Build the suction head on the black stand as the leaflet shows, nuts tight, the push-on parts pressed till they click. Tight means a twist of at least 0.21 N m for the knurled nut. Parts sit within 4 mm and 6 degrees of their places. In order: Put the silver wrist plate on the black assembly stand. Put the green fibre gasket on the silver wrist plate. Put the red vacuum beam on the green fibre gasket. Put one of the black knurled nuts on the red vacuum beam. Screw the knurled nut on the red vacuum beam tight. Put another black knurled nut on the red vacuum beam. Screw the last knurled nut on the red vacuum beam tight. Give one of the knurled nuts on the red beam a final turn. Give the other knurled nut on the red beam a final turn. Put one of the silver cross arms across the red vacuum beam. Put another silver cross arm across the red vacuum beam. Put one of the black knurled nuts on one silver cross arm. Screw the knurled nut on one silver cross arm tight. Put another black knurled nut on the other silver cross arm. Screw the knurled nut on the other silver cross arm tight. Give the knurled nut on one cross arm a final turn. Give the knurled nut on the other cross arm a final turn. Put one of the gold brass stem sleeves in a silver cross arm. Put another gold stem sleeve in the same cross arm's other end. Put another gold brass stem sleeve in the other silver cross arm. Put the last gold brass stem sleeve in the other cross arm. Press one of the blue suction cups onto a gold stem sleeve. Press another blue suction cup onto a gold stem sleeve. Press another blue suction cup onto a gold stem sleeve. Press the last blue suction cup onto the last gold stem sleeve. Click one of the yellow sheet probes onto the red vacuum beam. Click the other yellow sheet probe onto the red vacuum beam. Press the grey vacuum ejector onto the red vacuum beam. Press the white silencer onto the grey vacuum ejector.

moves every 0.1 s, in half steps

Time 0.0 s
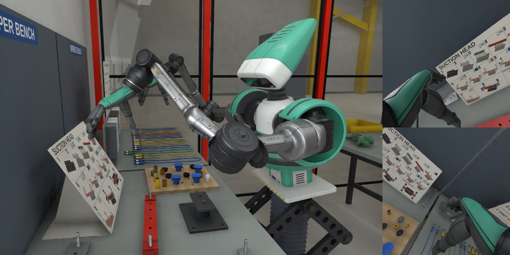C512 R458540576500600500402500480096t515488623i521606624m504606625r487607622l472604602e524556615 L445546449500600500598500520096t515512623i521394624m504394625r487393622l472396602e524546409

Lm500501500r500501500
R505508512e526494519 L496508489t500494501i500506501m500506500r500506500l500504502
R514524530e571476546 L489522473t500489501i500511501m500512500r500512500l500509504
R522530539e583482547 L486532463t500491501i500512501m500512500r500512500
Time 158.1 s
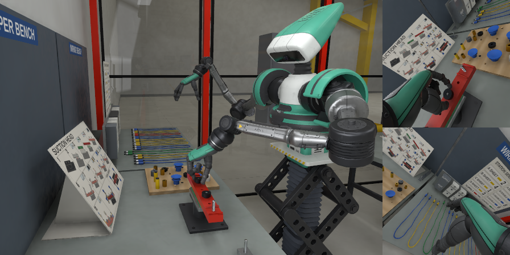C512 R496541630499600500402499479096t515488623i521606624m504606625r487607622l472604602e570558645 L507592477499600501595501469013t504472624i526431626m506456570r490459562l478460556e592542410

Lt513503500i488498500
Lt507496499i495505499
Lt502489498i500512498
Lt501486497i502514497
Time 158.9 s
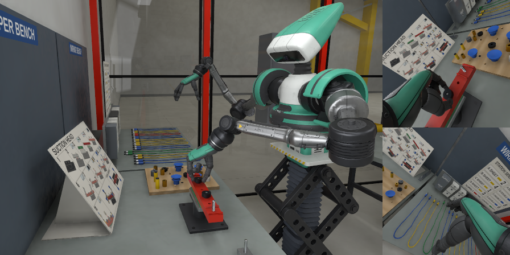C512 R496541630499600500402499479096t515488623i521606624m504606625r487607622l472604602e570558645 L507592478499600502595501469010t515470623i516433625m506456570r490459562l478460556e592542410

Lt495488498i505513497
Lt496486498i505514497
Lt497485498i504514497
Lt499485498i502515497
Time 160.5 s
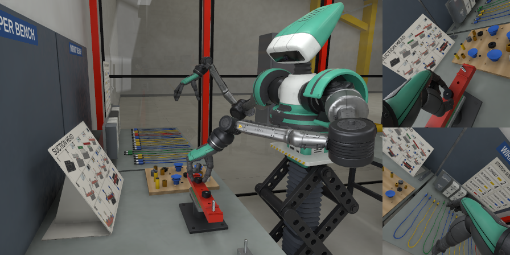C512 R496541630499600500402499479096t515488623i521606624m504606625r487607622l472604602e570558645 L507593477499600502595501469012t516471623i515432625m506456570r490459562l478460556e592542410

Lt497489498
Lt497489497i503512497
Lt496488497i504513497
Lt495487497i505513496
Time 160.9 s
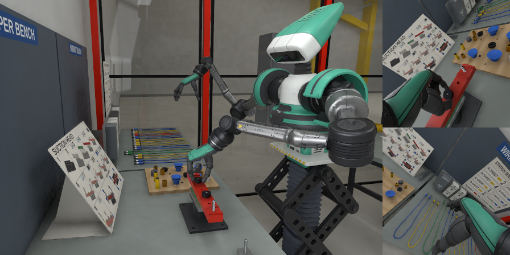C512 R496541630499600500402499479096t515488623i521606624m504606625r487607622l472604602e570558645 L507592478499600502595501469011t512471624i518433626m506456570r490459562l478460556e592542410

Lt495486497i505514496
Lt496485497i504515496
Lt498484498i503515497
Lt500485498i501515497
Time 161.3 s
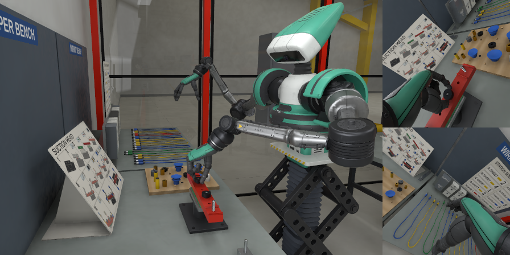C512 R496541630499600500402499479096t515488623i521606624m504606625r487607622l472604602e570558645 L507592477499600501595501469005t503466624i528437626m506456570r490459562l478460556e592542410

Lt496497500i503504500
Lt496501500i504500500
Lt495503500i504498499
Lt499505500i500496499
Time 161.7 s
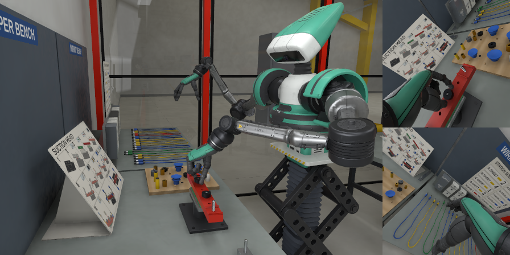C512 R496541630499600500402499479096t515488623i521606624m504606625r487607622l472604602e570558645 L507593477499600501595501469005t497467624i533437625m506456570r490459562l478460556e592542410

Lt506508500i493493500
Lt514509500i486492500
Lt517507500i484494500
Lt513501500i490499500
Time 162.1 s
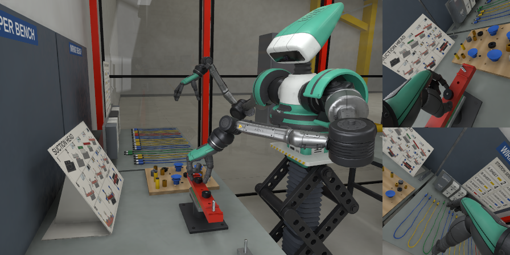C512 R496541630499600500402499479096t515488623i521606624m504606625r487607622l472604602e570558645 L507593477499600502595501469019t513476624i517428625m506456570r490459562l478460556e592542410

Lt506494498i496507499
Lt502487497i501513498
Lt500487497i501514497
Lt498489498i502513498
Lt497489497i503512497
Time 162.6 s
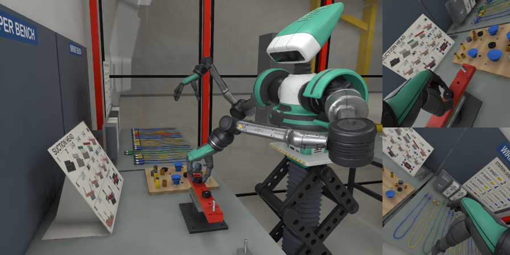C512 R496541630499600500402499479096t515488623i521606624m504606625r487607622l472604602e570558645 L507593477499600502595501469012t516471623i515432625m506456570r490459562l478460556e592542410

Lt496488497i504513497
Lt496488497i505513496
Lt495486497i505514496
Lt496485498i505514497
